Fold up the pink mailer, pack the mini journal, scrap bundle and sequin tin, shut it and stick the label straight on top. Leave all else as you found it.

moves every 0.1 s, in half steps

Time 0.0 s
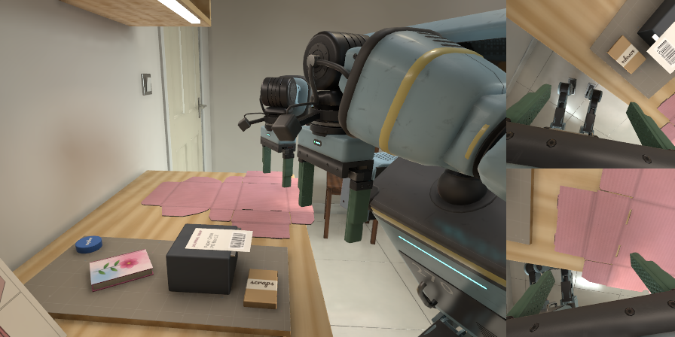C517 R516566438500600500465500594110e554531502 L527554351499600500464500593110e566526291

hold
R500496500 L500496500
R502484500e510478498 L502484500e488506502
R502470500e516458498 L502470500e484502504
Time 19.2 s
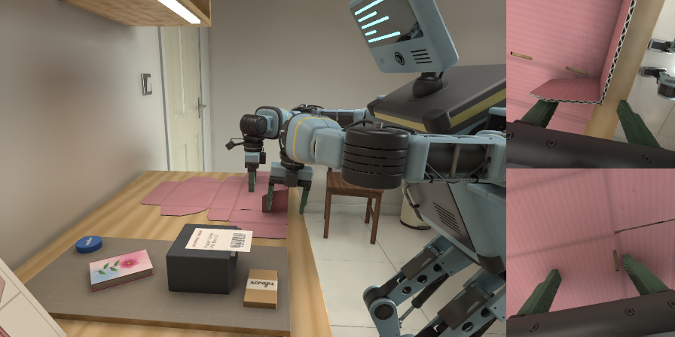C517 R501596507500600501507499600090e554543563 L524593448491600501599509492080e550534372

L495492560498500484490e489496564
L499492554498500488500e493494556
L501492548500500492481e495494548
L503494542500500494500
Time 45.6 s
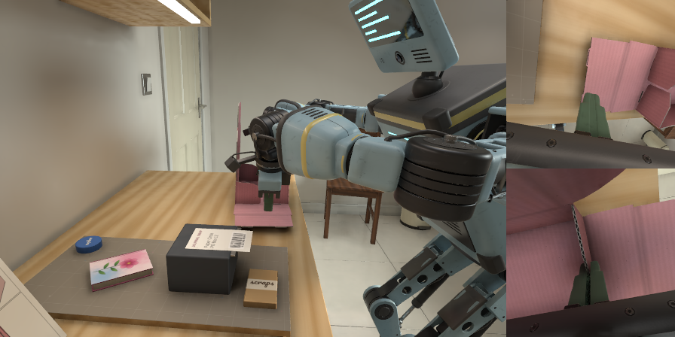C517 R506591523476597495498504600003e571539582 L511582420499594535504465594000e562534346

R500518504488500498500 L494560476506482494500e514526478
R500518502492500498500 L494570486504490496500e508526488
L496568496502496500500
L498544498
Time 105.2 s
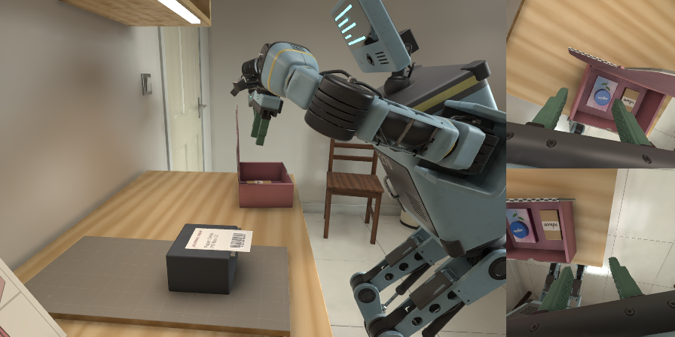C517 R507548544513598483473520594053e561521594 L502546461479597508486489598064e539516388

R455464467480472514500 L470470489512536500500e506498482
R455470467480472516500e481488474 L474478492512536500500
R455476467482474516509 L476482494510538500500
R455480467482474514500 L478488494510538500500
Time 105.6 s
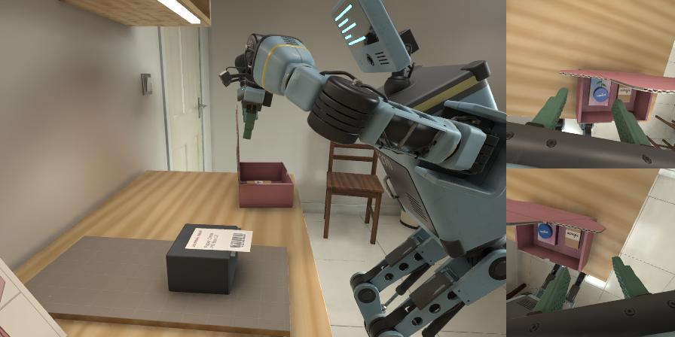C517 R498542537507596471452528583062e557519588 L497541459483596521513481597064e539516385

R455484465482472514500 L480492494512538500500
R455486465482472514500 L482496494512536500500
R459488469482476514500 L486498494510536500500
R474492482488486510500 L486498496510538498500
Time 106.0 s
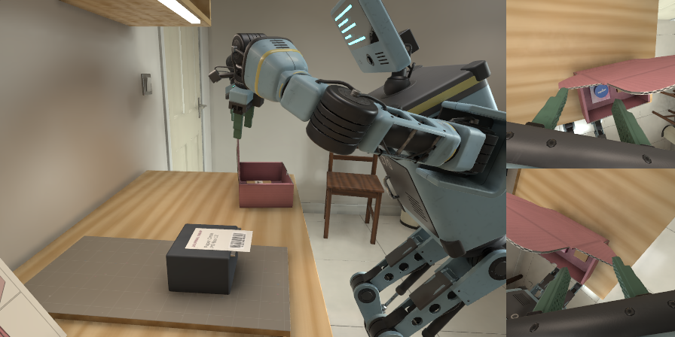C517 R488539530505591460435534568062e551519580 L493540458491594532539473588064e539520384

L486498496512538498500
L488498496512536500500
L488498496510534500500
L492500498506522500500
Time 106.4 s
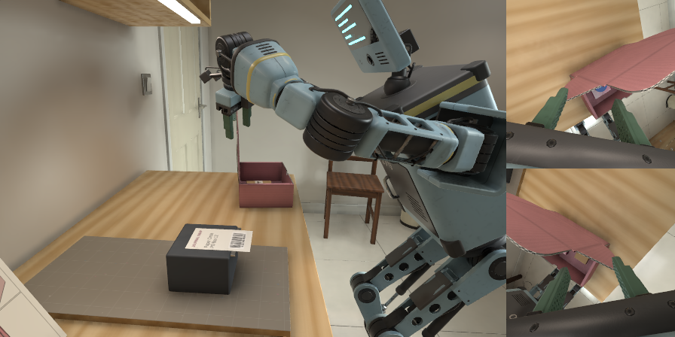C517 R488539530504591459434533568062e551520580 L490540457501591540559467573064e538524385

hold
hold
hold
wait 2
R500498500 L500500498
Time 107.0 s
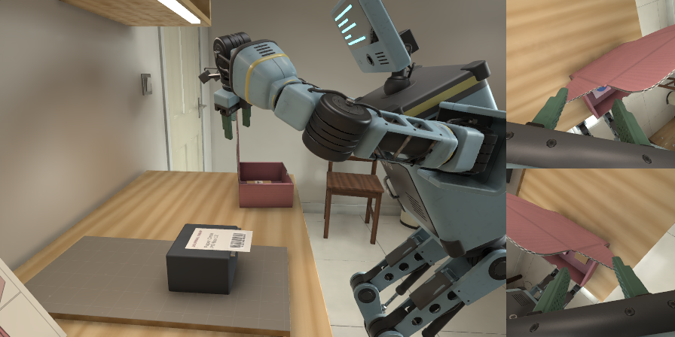C517 R488539530504591459434533568062e551520580 L490540457502591541560467573064e537524386

L500498498
hold
hold
hold
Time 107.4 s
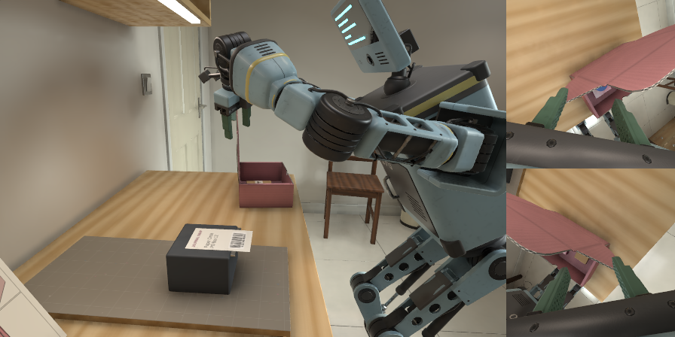C517 R488539530504591459434533568062e551519580 L490539457501591541560467573064e538524385

R496528500500498500496 L500528496500500500494
R494556498500498500479 L500556494500500500477e502526480
R494564498 L498564496e504528478
R500548500500502502475 L500550498500500502477
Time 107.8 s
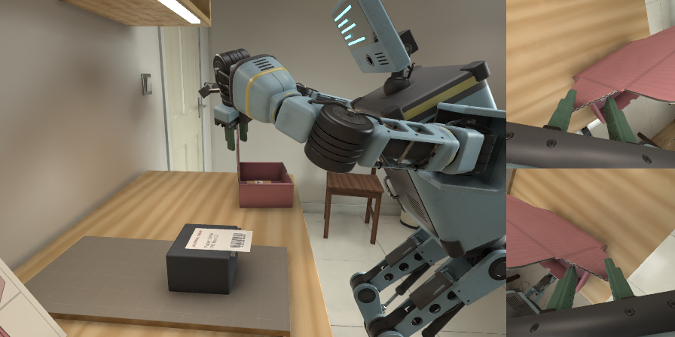C517 R487549529505591459434533567034e551524581 L490550456501591541560467573035e538528382

R508526500502504510500 L508528500498496512500
R516508498504506520473e531504545 L516508504496492522473
R522502494507510528500e535498549 L522502508490490526500
R524502494511514528500e539494547 L522502508486486526500
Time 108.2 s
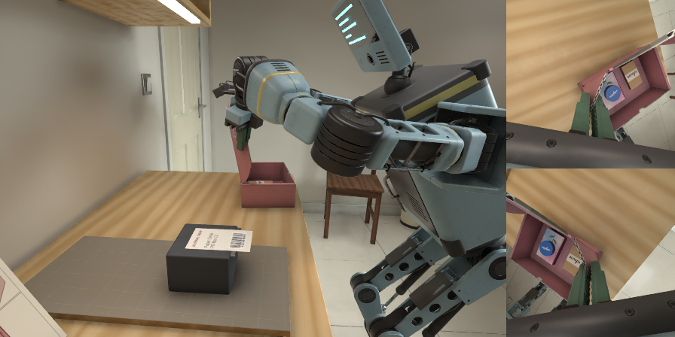C517 R491550527487592464432518571004e556526589 L494551458484592535562481576004e540529378

R520506496514520524500 L518504506484480524500
R516506496514524518500 L512504506484476518500
R512506492512530510500 L508504508488470510500
R508506490508534504500 L504504510492464504500
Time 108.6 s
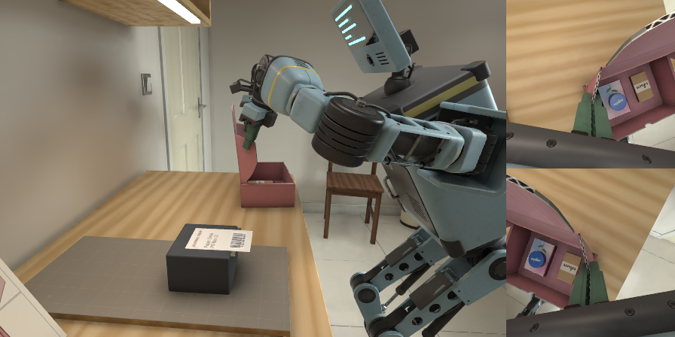C517 R494550526470592474443504582002e560524594 L497551460469592524551495586002e540525378

R504506490506536500500 L502504510494462500500
R502506490504536498500 L502504510494464498500
R502506490504536498500 L502504510494464498500
R502506490504536498500 L502504510496462498500
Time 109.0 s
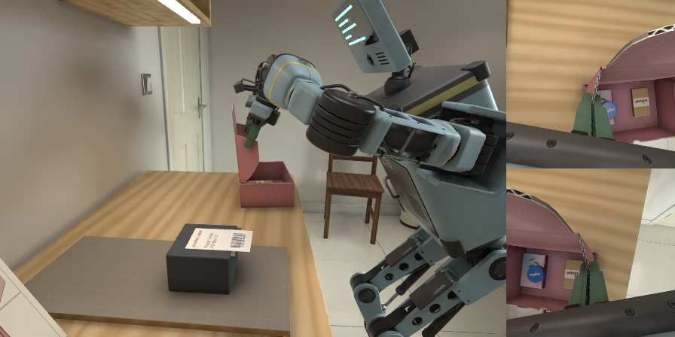C517 R495550524464592487469502595002e559521592 L497551462463592511523498597002e538522384

R502506492502536498500 L502504510496462498500
R502506492502536496500 L502504510496464498500
R500506492502538496500e488480478 L502504510496464498500
R500506492502538496500 L500504510498462498500
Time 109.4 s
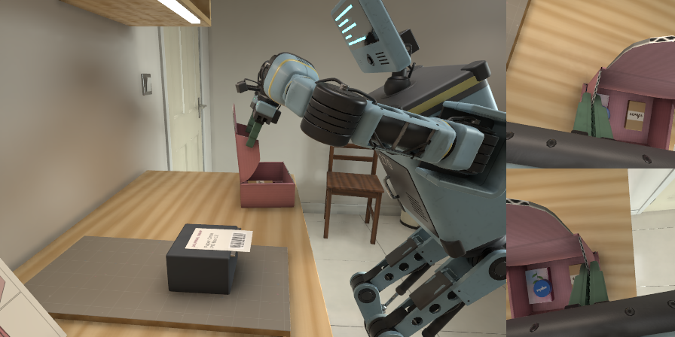C517 R496550521461592498494500600002e557518587 L498551464462592499497500600002e537519391

R498506492502538498500 L500504510498462498500e495484536
R498506494500536498540 L498504508498466498540e499476532
R496506498500524498540 L498504504498478498540e502480520
R498506498500510498535 L498502502500490498536
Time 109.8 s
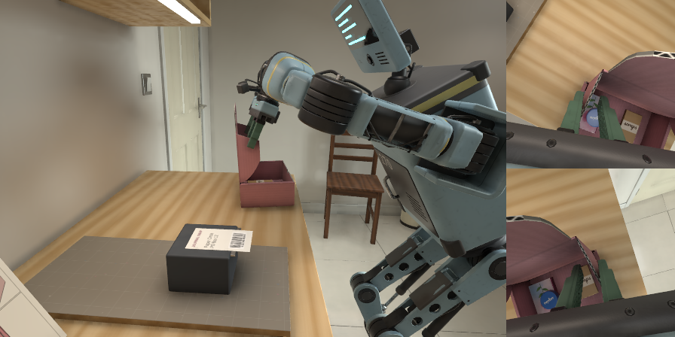C517 R496550520462592507514499599031e554515583 L498552465463592490477501597029e536515397

L500500502
hold
R498502500
R498500502496500498500 L500498500502502500500
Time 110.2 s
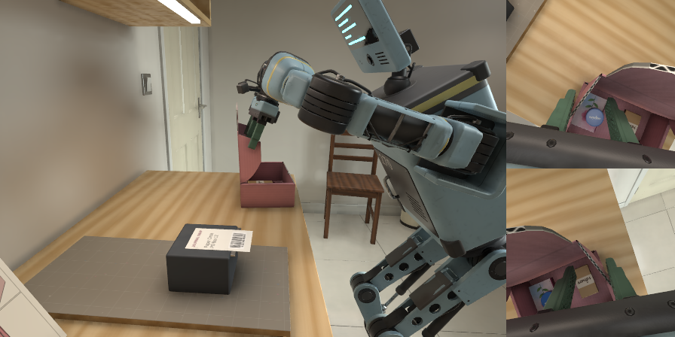C517 R496551520463593507515499599044e554515582 L498552465464593491477501597044e536515398

R496494508488492498500 L498494492512508500500
R496486516478486498500 L496486482522514498500
R496480522472482495500 L496480476528518497500
R496474522472480495500 L496476478528520497500
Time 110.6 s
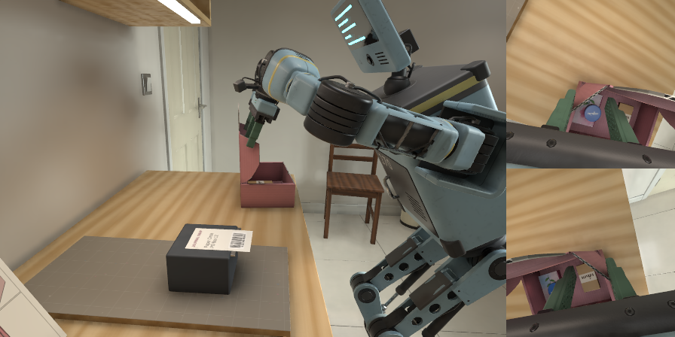C517 R495548524466593488504515599044e557518589 L497548462465593510488485598044e538518388

R492462522474482492500 L492464478526518495500
R488454522476484488486 L490454478526516491486
R486466524474486486500 L489466474526514487500
R485488528472490485473 L489488470528510487477
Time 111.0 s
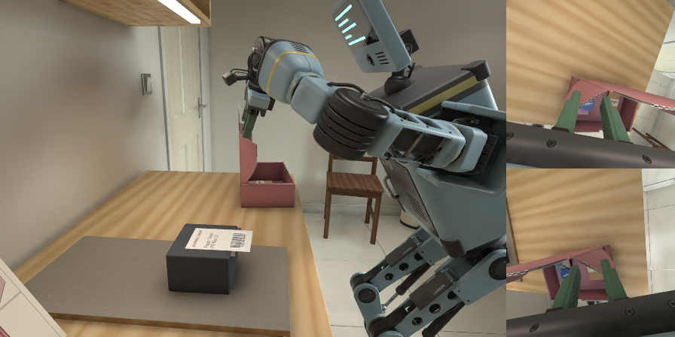C517 R493540529477591466495534594023e560521592 L495541457474591531497467594023e541521378

R485502532472494483500 L489502468530508487500
R487506530472494483483 L489506470530506485483
R488512520472494485500 L490514478530506487500e517536462
R490524512470494485500 L490524488530506489500
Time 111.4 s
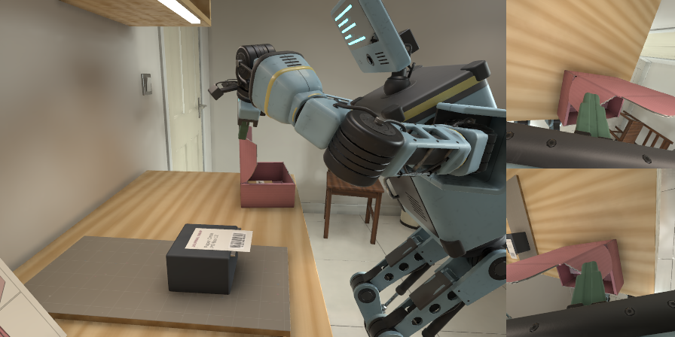C517 R490542534488585449496551586000e560526594 L493543452484585550497449586000e544530369

R492540500470494487500e500536506 L492538500530508491500
R492548492472494489500 L492548508530506493500
R496532492482496496500 L496534508520502496500
R498512496
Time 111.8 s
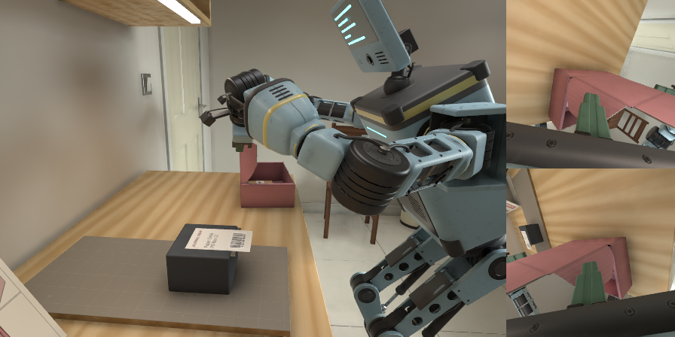C517 R489550533496574433497567574000e560534595 L492551452490574567497433574000e547540365

L502498502
hold
hold
hold
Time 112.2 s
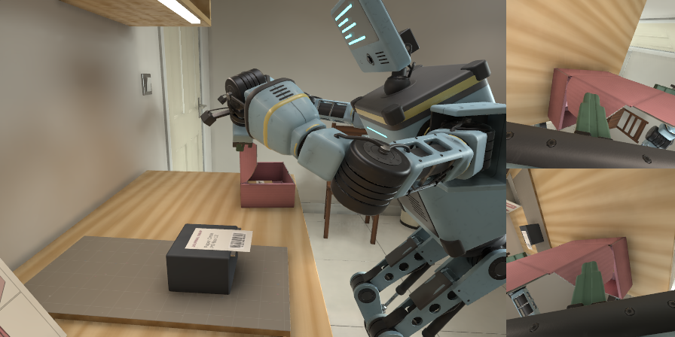C517 R489550533496574433497567574000e560534595 L492551452490574567497433574000e547540365

R514516524502502500500 L524504476484498504500
R525534548504502502500 L549510457470494507500
R535544555504502504500 L563514463464492509500
R541548543506502504500 L566522483464494507500
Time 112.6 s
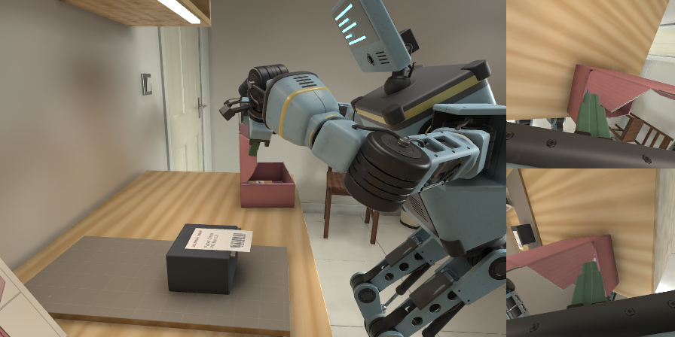C517 R494557542493576435496565576000e566537601 L502553446484585549497449586000e550536360

R548552525506504504500 L566532505462496507500
R552552511506502504500 L566536523462496505500
R556552503506502502500e553508535 L559538541462498503500
R556552499506502502500 L547538557462498501500e453466577
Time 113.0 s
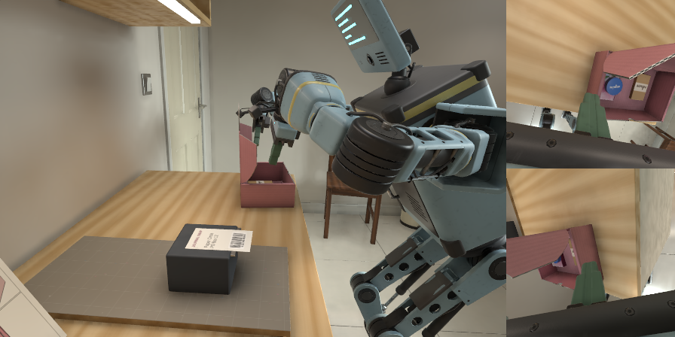C517 R506568544490579439497561579000e578541610 L516561452479595524496475597000e547532365

R552554493 L529538575464500497500
R546554487504500500500 L512540584466500495500
R532556477504500500500 L505556576472500493500
R521550466 L501566556482500496500
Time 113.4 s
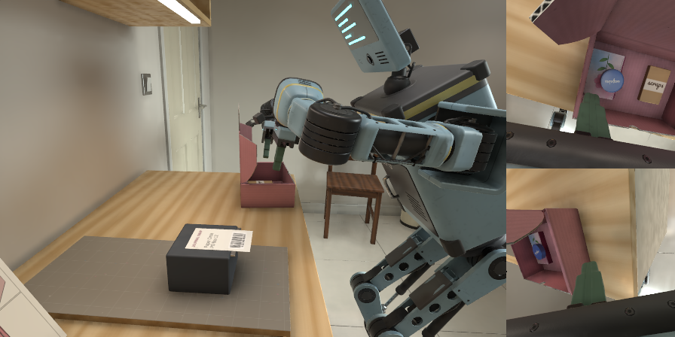C517 R514580540489580441496559581000e585543614 L518571468483598501495498600000e536528389

R515546460502500500500 L501578528492500498500
R511542458 L500584508
R507532462502500500500 L500578498e498538498
R503520470 L500564498e500528496
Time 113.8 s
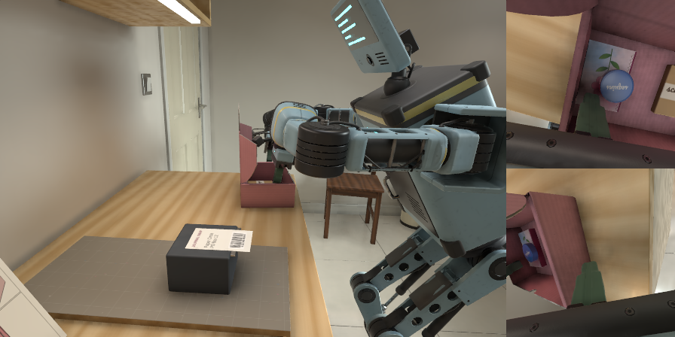C517 R516588532489581443496557582000e583547612 L518588470483599499495500600000e534536394

R502508476 L500544500
R502502482 L498526500500500502500
R502502490 L500516498
R500500496
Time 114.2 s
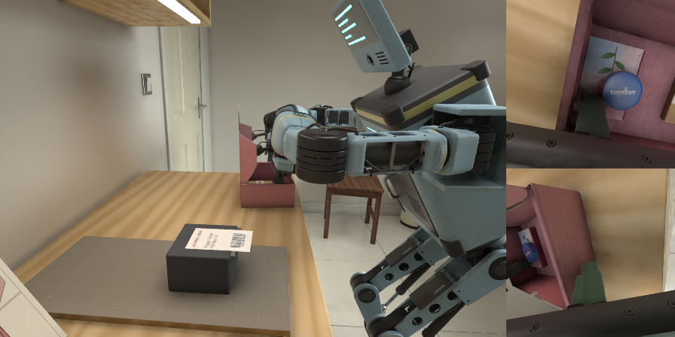C517 R516589529488581443496557582000e581547611 L518593470482598499495500600000e534539394

hold
hold
L500504508
L500504514
L500504522
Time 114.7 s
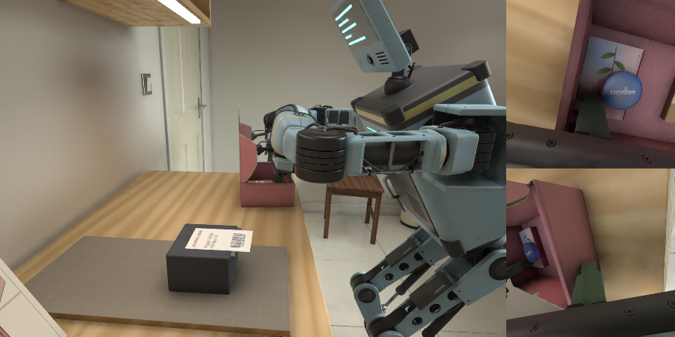C517 R516589529488581443496557582000e581547611 L518593472482598499495500600000e534539395

L500504524
L500504524
L500504524
L500504516
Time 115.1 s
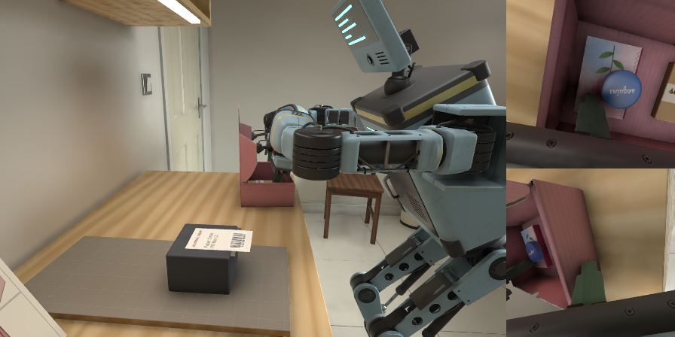C517 R516589529489581443496557582000e581547611 L518593476482598499495500600000e533539400

hold
hold
R498496516 L500476502
R495488534 L500446500
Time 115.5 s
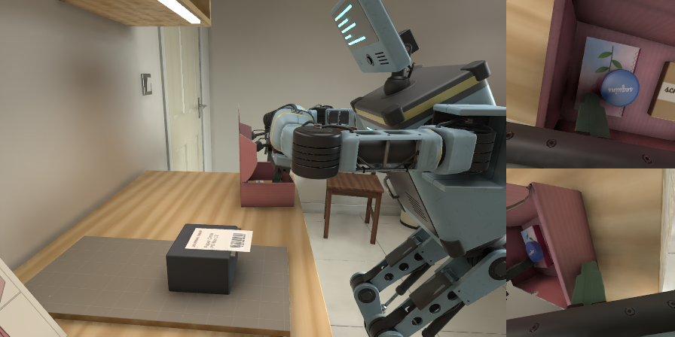C517 R516588531489581443496557582000e581547611 L518590476482598499495500600000e533539400

R491472548 L500414496e502450496
R487456554498500500500 L502400488e506440486
R479446552 L503402466508500500500
R471442545496500500500 L501416444516500502500
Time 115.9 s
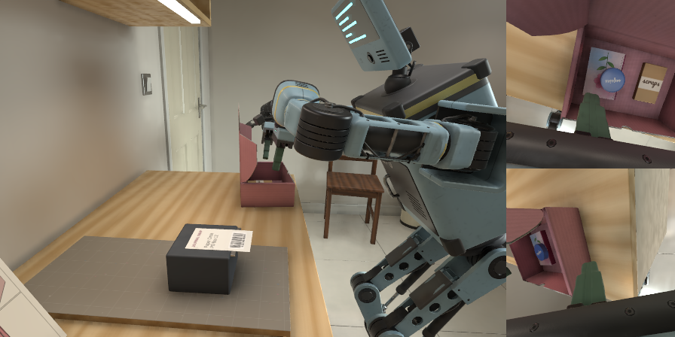C517 R513580541488580442496558581000e585543613 L518572473482598502495498600000e534528396

R461444529496498498500 L500440420522500502500
R450438517496498498500 L496452410528500505500
R444442507494498496500 L482462416534500503500
R442442501494498498500 L463464429538500499500
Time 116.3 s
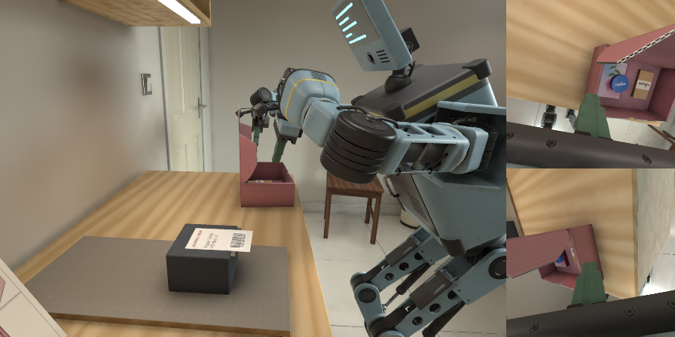C517 R504567545491578438496562579000e578541609 L517560456479595522496477597000e543530372

R446444493494498498500 L447466449538502497500
R450446485494498498500 L435468467538504495500
R460454475496498496500e455476465 L432472487536504493500e516522476
R471464467496498496500 L436476505536504493500
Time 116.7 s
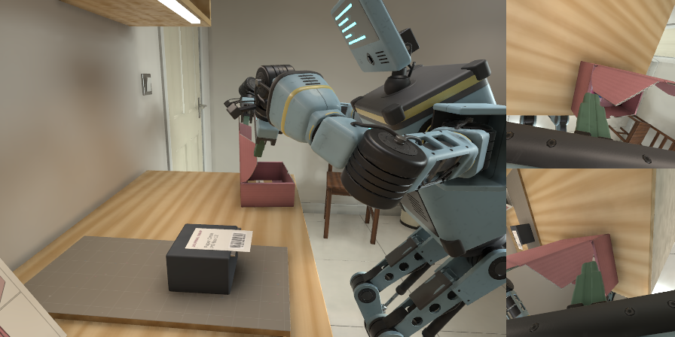C517 R493556542494576435496565576000e567537602 L504553448484586548496451587000e550536361

R479468462496498498500 L443482531536506493500
R483470460496498498500 L451488547534506493500
R491484474 L471496535520504494500
R496494490
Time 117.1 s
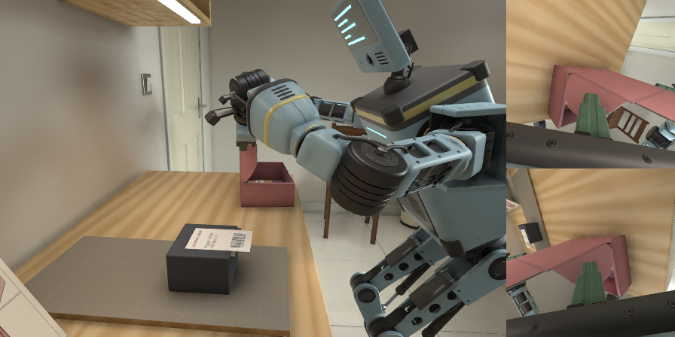C517 R490550535496574433496567574000e561535596 L494551455490575566496433575000e546541366

R500498500500500500500
L502500500
hold
hold
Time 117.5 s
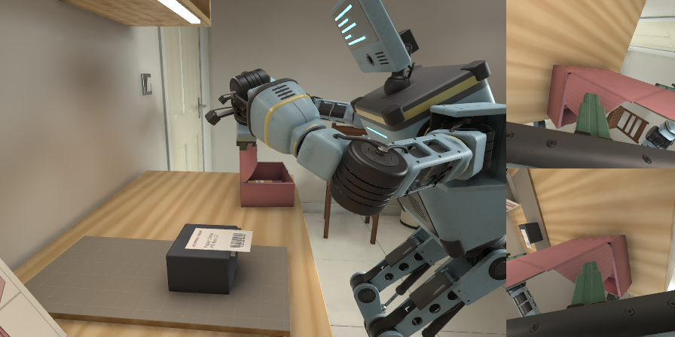C517 R490550535496574433496567574000e560534596 L494551455490574566496433574000e546541366

hold
R508500478 L504500520
R515500456 L505500540
R515500450 L505500544
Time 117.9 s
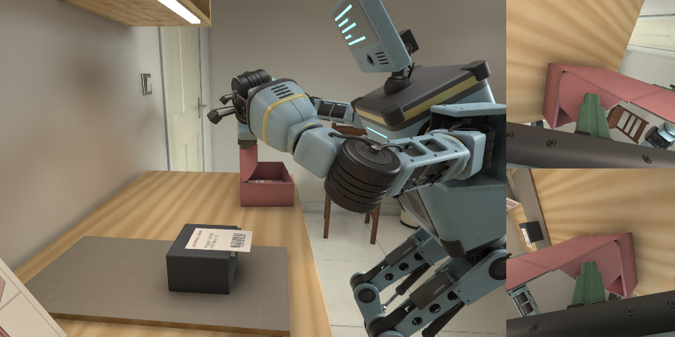C517 R491550529496574433496567575000e560535595 L495551460490574566496433575000e545540368

R517502460 L507502538
R534508475498502504500e522502522 L530508525500498504500
R552514491498506506500 L550514513500494506500
R562522499500506506500 L560522505500492508500
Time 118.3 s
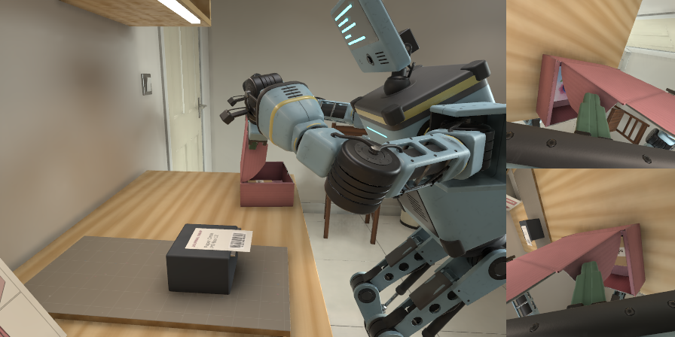C517 R500552525492574433497567574000e564536600 L502552464486574566496433575000e545541368

R562528499500506506500 L558530505500494508500e523508466
R556534499500506506500 L554536505500494506500
R552540501498506506500 L550540505500494506500
R546546501498506506500 L546546505500494506500
